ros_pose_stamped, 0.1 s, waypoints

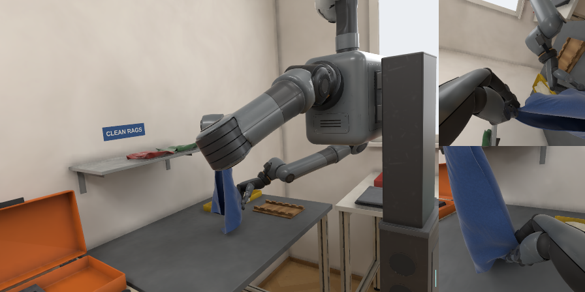R 475 38 98, -11 65 -75, 98 20 4, 0, tips 14 42 124, 24 53 125, 6 52 127, -13 47 121. L 492 109 313, 62 -20 -75, 1 97 -25, 0, tips 14 -41 124, 24 -51 124, 6 -51 126, -13 -48 121. Base. Camera -295 928 502, 69 -71 -13, -72 -69 -8
right_pose: {position: {x: 0.4754, y: 0.0382, z: 0.0982}, orientation: {x: -0.586, y: -0.729, z: -0.237, w: 0.263}}
right_gripper: {position: 0.0000}
right_thumb: {thumb_x: 0.0141, thumb_y: 0.0422, thumb_z: 0.1245}
right_index: {index_x: 0.0240, index_y: 0.0527, index_z: 0.1252}
right_middle: {middle_x: 0.0056, middle_y: 0.0517, middle_z: 0.1265}
right_ring: {ring_x: -0.0126, ring_y: 0.0473, ring_z: 0.1208}
left_pose: {position: {x: 0.4915, y: 0.1094, z: 0.3134}, orientation: {x: -0.039, y: 0.936, z: -0.120, w: 0.329}}
left_gripper: {position: 0.0000}
left_thumb: {thumb_x: 0.0139, thumb_y: -0.0408, thumb_z: 0.1236}
left_index: {index_x: 0.0238, index_y: -0.0510, index_z: 0.1245}
left_middle: {middle_x: 0.0056, middle_y: -0.0514, middle_z: 0.1260}
left_ring: {ring_x: -0.0126, ring_y: -0.0480, ring_z: 0.1212}
base: {forward: 0.0000, left: 0.0000, turn_left: 0.000}

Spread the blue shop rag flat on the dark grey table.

right_pose: {position: {x: 0.4885, y: 0.0230, z: 0.1150}, orientation: {x: -0.590, y: -0.733, z: -0.230, w: 0.250}}
right_gripper: {position: 0.0002}
right_thumb: {thumb_x: 0.0213, thumb_y: 0.0776, thumb_z: 0.1073}
right_index: {index_x: 0.0221, index_y: 0.0337, index_z: 0.1164}
right_middle: {middle_x: 0.0056, middle_y: 0.0383, middle_z: 0.1195}
right_ring: {ring_x: -0.0122, ring_y: 0.0481, ring_z: 0.1205}
left_pose: {position: {x: 0.4988, y: 0.1213, z: 0.3123}, orientation: {x: -0.118, y: 0.942, z: -0.098, w: 0.300}}
left_gripper: {position: 0.0010}
left_thumb: {thumb_x: 0.0209, thumb_y: -0.0725, thumb_z: 0.1081}
left_index: {index_x: 0.0220, index_y: -0.0337, index_z: 0.1160}
left_middle: {middle_x: 0.0056, middle_y: -0.0387, middle_z: 0.1193}
left_ring: {ring_x: -0.0122, ring_y: -0.0480, ring_z: 0.1212}
base: {forward: 0.0000, left: 0.0000, turn_left: -0.001}
